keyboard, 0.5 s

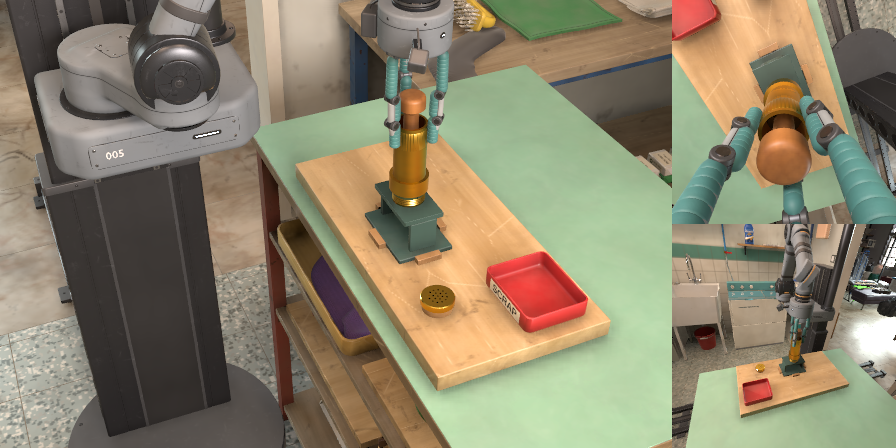R 91 741 1158, -1 100 0, -75 0 -66, 48. Base. Camera 962, -1 62 79, 100 2 0

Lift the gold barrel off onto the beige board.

> d51 r26 w26 e17 x9
